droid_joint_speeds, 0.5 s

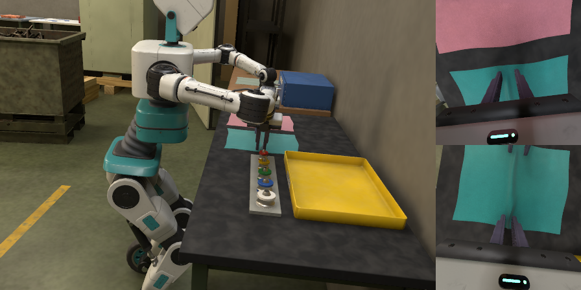R joints 86 35 -94 108 -93 62 -7, 434 -22 17, 7 38 -92, 98 -18 0, 17. L joints 92 37 -99 98 -91 85 -39, 472 180 14, 1 6 -100, 98 -18 0, 34. Torso joints 281. Base. Camera 122 -1426 567, 9 93 -36, 100 -7 7

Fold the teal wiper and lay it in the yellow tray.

[-0.01, 0.02, 0.00, 0.01, -0.01, -0.02, 0.00, 0.96, 0.00, 0.02, 0.01, 0.02, 0.00, -0.02, 0.00, 0.89, 0.000, 0.000, 0.000, 0.000]
